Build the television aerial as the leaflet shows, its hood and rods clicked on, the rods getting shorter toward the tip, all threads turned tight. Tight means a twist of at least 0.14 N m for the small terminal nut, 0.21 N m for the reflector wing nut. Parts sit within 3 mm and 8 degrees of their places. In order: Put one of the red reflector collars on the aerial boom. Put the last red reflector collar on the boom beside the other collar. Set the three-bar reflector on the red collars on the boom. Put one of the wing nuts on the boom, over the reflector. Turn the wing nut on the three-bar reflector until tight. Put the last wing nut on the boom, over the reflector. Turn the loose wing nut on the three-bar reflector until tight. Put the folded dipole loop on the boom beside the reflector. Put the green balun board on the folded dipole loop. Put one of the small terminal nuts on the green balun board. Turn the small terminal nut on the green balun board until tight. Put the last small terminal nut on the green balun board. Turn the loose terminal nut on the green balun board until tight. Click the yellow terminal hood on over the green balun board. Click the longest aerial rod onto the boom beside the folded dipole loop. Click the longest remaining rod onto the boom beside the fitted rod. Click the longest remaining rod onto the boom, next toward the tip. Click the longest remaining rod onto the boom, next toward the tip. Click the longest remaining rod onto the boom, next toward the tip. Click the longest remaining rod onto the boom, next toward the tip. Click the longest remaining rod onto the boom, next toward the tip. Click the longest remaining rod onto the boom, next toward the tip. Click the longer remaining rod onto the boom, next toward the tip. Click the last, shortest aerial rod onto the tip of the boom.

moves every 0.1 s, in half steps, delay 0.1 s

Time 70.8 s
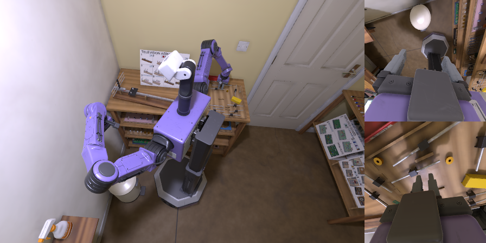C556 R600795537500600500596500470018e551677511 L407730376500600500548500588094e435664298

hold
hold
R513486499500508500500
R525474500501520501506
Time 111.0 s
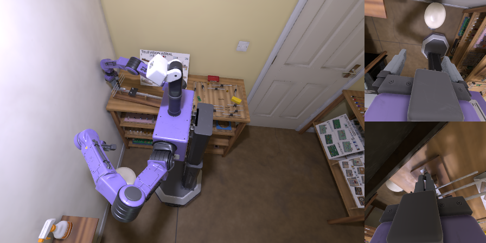C556 R374784521500600500571500571008e435693476 L408730339500600500514500599094e462664276

R500500503500666500500
R501500501500656500500
R501500501500616500500
R501500501500568500500
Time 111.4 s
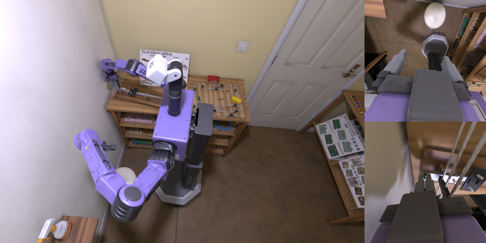C556 R374784522500600500600500490008e434694474 L408730339500600500514500599094e462664276

hold
hold
hold
hold
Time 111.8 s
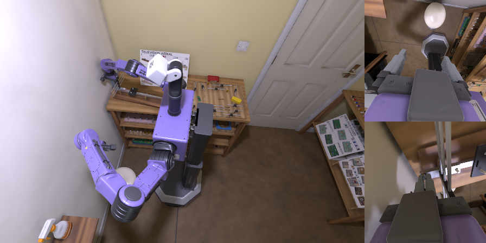C556 R374784522500600500596500471008e434695474 L408730339500600500514500599094e462664276

R501500499501450499527
R501500499500400500500
R501500499500358500500
R500500500500342500500e505494511
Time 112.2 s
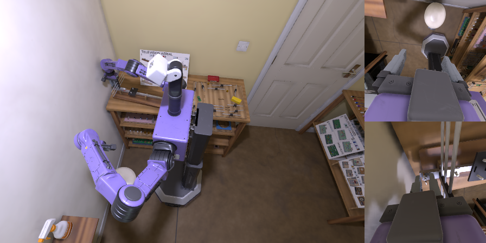C556 R374784522500600500599500490034e434694474 L408730339500600500514500599094e462664276

R500500500500336500500
R500500500500336500500
R500498500500334500500
R500498500500334500500
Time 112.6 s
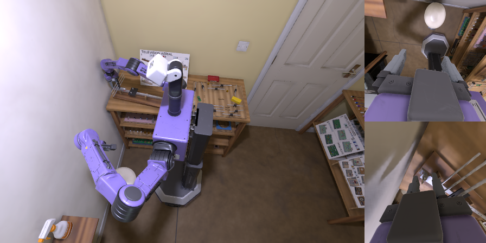C556 R374784522500600500564500577035e435693477 L408730339500600500514500599094e462664276

R500500500500334500500
R500500500500334500500e507496516
R500500500500336500500
R500498500500336500500
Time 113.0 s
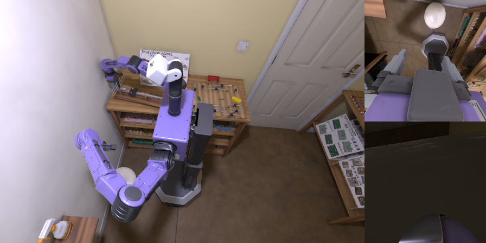C556 R374784522500600500491500600035e437692480 L408730339500600500514500599094e462664276

R500498500500336500500
R500498500500342500474
R500500500500384500500
R500500500500432500500
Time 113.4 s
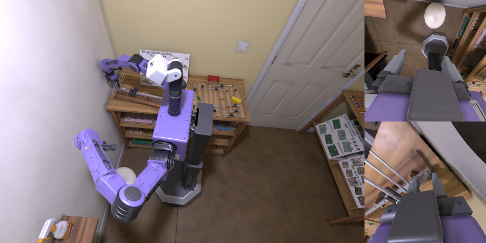C556 R374784522500600500417500556029e438691483 L408730339500600500514500599094e462664276

hold
hold
hold
hold
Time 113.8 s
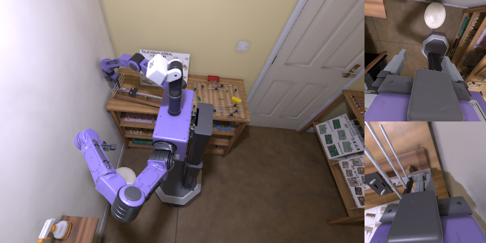C556 R374784522500600500404500529007e439691484 L408730339500600500514500599094e462664276

hold
R500500500500550500500
R500500500500600500500
R500500500500642500500
R500500500500658500500
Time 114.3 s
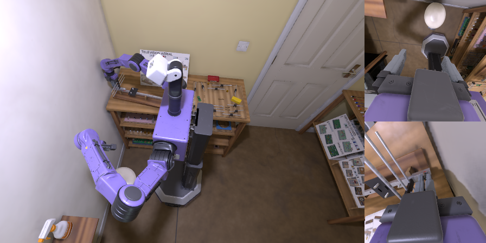C556 R374784522500600500412500547008e438691483 L408730339500600500514500599094e462664276

R500500500500664500500e486506471
R500500500500666500500
R500500500500666500500
R500500500500666500500
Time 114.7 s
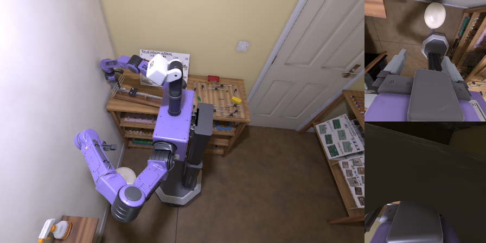C556 R374784522500600500490500599008e436692479 L408730339500600500514500599094e462664276

R500500503501664499500
R500500503501664499500
R500500503501666499500
R501500501500666500500
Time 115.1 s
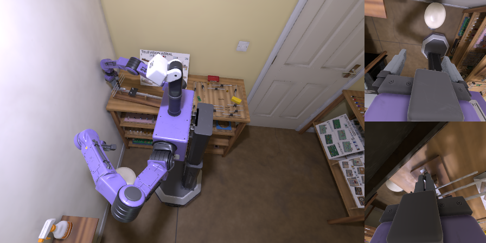C556 R374784522500600500571500571008e435693476 L408730339500600500514500599094e462664276

R501500501500666500500e493508482
R501500501500658500500
R501500501500616500500
hold
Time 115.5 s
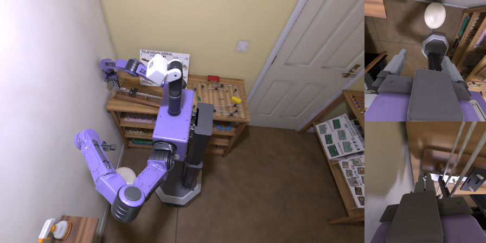C556 R374784522500600500600500500008e434694474 L408730339500600500514500599094e462664276

hold
R501500501500508500500
hold
hold
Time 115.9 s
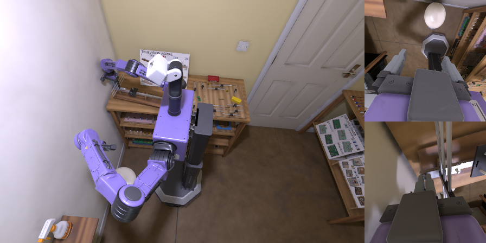C556 R374784522500600500596500471008e434695474 L408730339500600500514500599094e462664276

R501500499500450500527
R501500499500400500500
R501500499500358500500
R500500500500342500500e504496510
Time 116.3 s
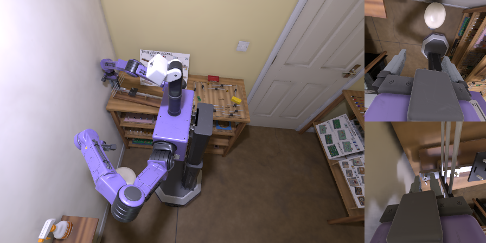C556 R374784522500600500600500500035e434694475 L408730339500600500514500599094e462664276

R500500500500338500500
R500500500500336500500
R500500500500336500500
R500500500500334500500
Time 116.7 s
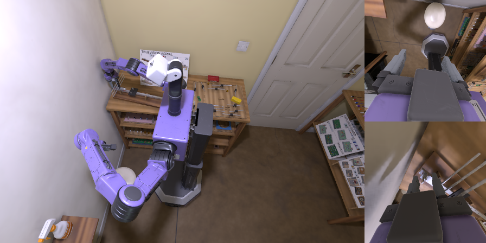C556 R374784522500600500564500577035e435693477 L408730339500600500514500599094e462664276

R500498500500334500500
R500498500500334500500
R500500500500334500500e510494519
R500500500500334500500
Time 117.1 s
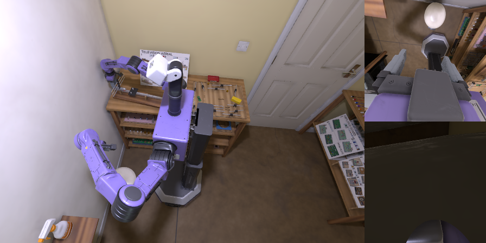C556 R374784522500600500491500600035e436692479 L408730339500600500514500599094e462664276

R500500500500336500500
R499498499500344500474
R500500500500386500500
R500500500500432500500
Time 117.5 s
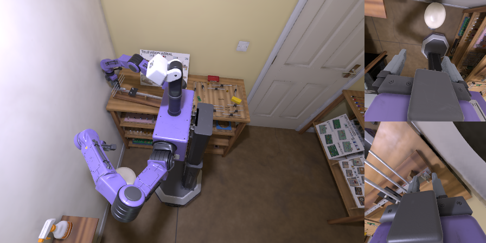C556 R374784522500600500412500547014e439691483 L408730339500600500514500599094e462664276

hold
hold
hold
hold
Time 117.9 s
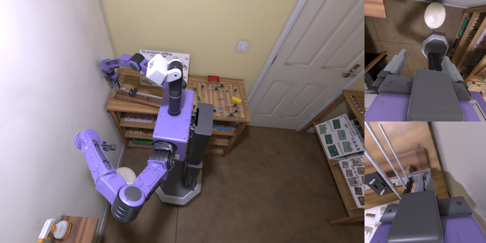C556 R374784522500600501404500528007e439691484 L408730339500600500514500599094e462664276

hold
R500500500500544500500
R500500500500586500500
R500500500500622500500e489504477
R500500500500636500500
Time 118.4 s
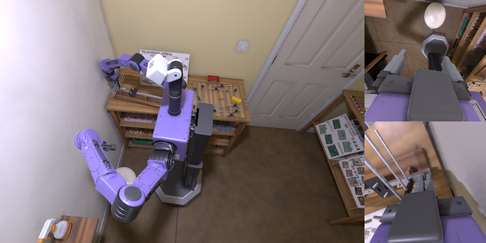C556 R374784522500600500410500544008e439691483 L408730339500600500514500599094e462664276

R500500500500640500500
R500498500500642500500
R500498500500642500500
R500498500500642500500
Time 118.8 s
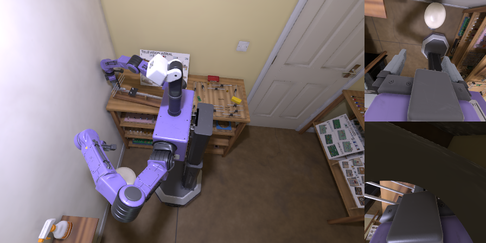C556 R374784522500600500464500593008e437692480 L408730339500600500514500599094e462664276

R499500501500642500500
R499500501500642500500
R500500503500642500500e490510481
R500500503500642500500
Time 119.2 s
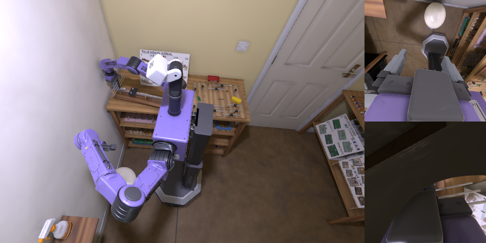C556 R374784521500600500539500592008e436693478 L408730339500600500514500599094e462664276

R501500501501642499500
R501500501501636499500
R501500501501600499500
R501500501501558501500
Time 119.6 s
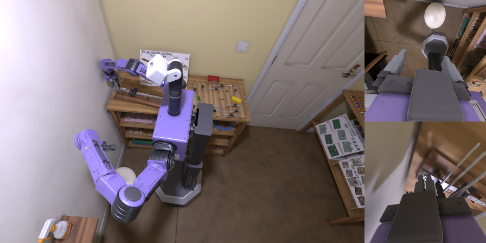C556 R374784521500600500592500539009e434694475 L408730339500600500514500599094e462664276

hold
hold
hold
hold
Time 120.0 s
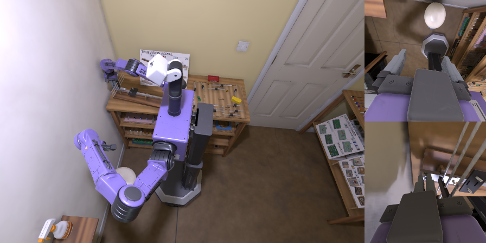C556 R374784521500600500599500515009e434694474 L408730339500600500514500599094e462664276

R501500501500542500500
R501500501500576500500
R501500501500576500500
hold
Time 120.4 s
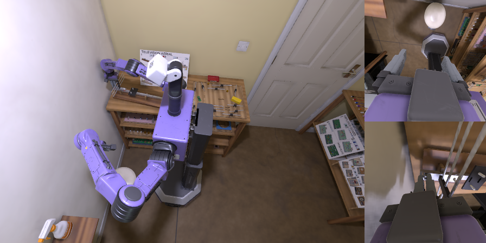C556 R374784521500600500600500500010e434694474 L408730339500600500514500599094e462664276

R501500501501522499497
R501500501501508499505
hold
R501500501500504500500
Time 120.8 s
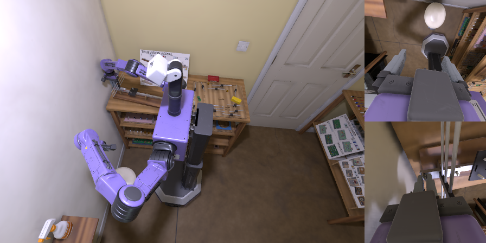C556 R374784521500600500598500480011e434694474 L408730339500600500514500599094e462664276

hold
hold
hold
R501500501500502500510
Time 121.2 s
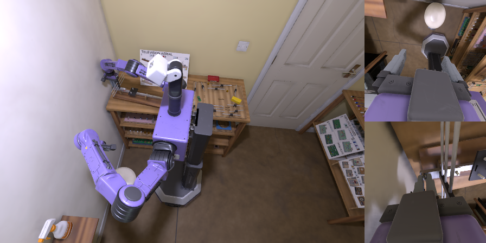C556 R374784522500600500598500480010e434695474 L408730339500600500514500599094e462664276

hold
hold
hold
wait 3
R500472500
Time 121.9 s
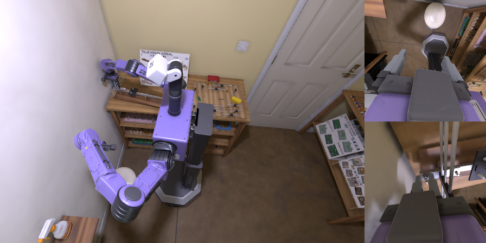C556 R374784522500600500598500479020e434695474 L408730339500600500514500599094e462664276

R500442500
R500406500
R504384499e514434483
R514374492e519422473
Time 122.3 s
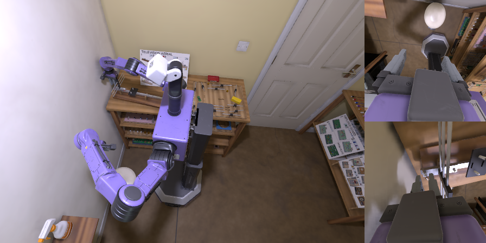C556 R374777522500600500598500479020e435690473 L408730339500600500514500599094e462664276

R526376483
R537404472
R549438467
R554474461
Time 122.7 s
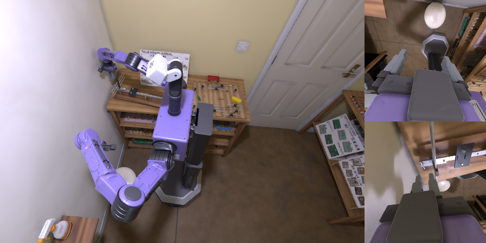C556 R377759520499600501598501479020e438677468 L408730339500600500514500599094e462664276

R562498457
R580522445
R602542432e527450427
R619562421
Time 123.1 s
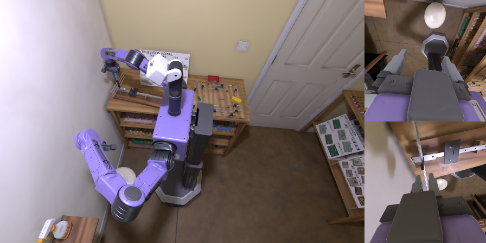C556 R386756513499600500598501479020e442667460 L408730339500600500514500599094e462664276

R626574417
R627582416e530464457
R626588417e530466476
R624588419
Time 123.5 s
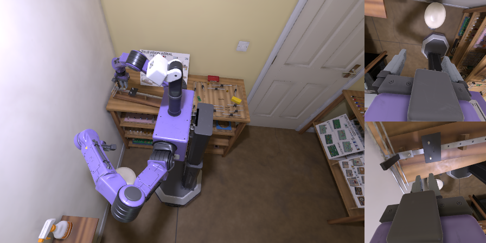C556 R404767501499600500598501479020e447660449 L408730339500600500514500599094e462664276

R622586419
R606574428
R586560442
R556538463
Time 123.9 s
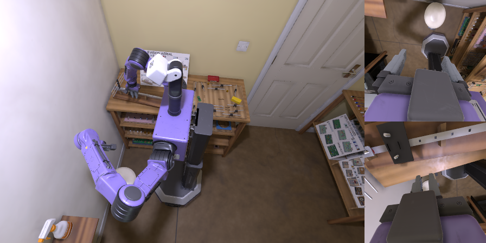C556 R423780488499600500598501479020e450656449 L408730339500600500514500599094e462664276

hold
hold
hold
hold
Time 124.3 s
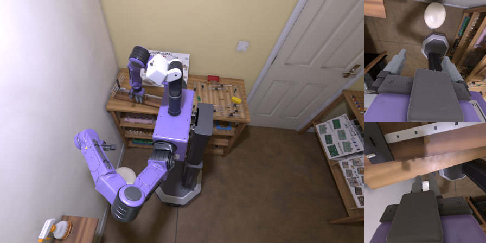C556 R430785484500600500598500479020e451656451 L408730339500600500514500599094e462664276

hold
B494500496
B484500488
B471501477
R510496502 L510496502 B460501468
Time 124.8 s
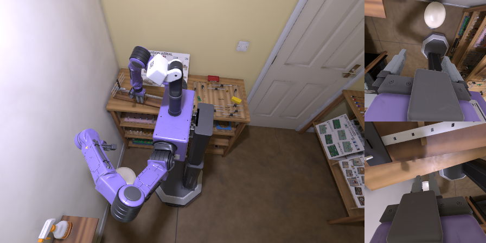C556 R433786484501600500597500478020e454656451 L408731340501600500515500599094e463664276

B450502461
B442502456
B436503451
B432503449
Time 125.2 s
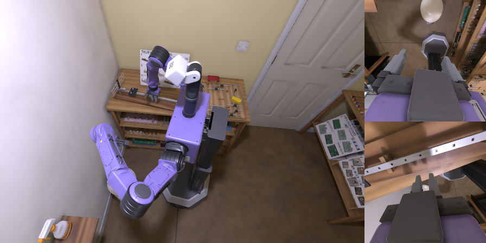C556 R464785489500600500595500467020e481656453 L424730348500600500526500597094e471664279

B431503447
B432503448
B435503450
L497500500 B440503454
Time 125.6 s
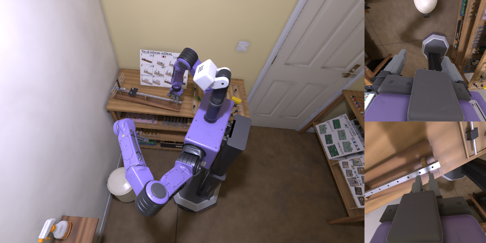C556 R507785488500600500589500454020e518656451 L447730355500600500540500592094e482664280

B448502461
B457502468
B468501477
B480501485
